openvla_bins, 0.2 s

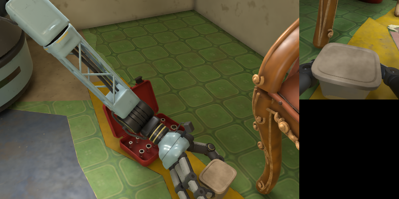R 175 213 788, 78 60 -18, -53 48 -70, 80, tips 0 -55 175, 30 105 171, 0 49 178, -30 106 170. Camera 716, 1 -78 -63

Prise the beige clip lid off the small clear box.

129 128 128 134 123 134 109 128 128 128 128 125 130 128 128 128 128 124 130
